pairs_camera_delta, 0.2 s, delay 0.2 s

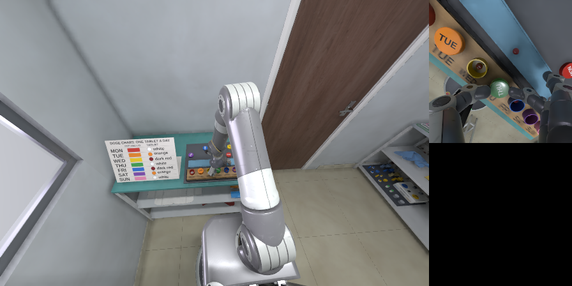R 24 183 990, 3 62 79, 66 -60 45, 32, tips 0 -30 157, 30 95 176, 0 25 160, -30 94 176. Base. Camera 921, 0 -65 -76

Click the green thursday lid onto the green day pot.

position x=+1 y=+4 z=+3 rotation rx=-0.2 ry=+0.2 rz=-0.2 grip=+7 thumb thumb_x=+0 thumb_y=-4 thumb_z=+0 index index_x=+0 index_y=+1 index_z=+0 middle middle_x=+0 middle_y=+4 middle_z=+0 ring ring_x=+0 ring_y=+0 ring_z=+0 | base forward=+0 left=+0 turn_left=+0.0
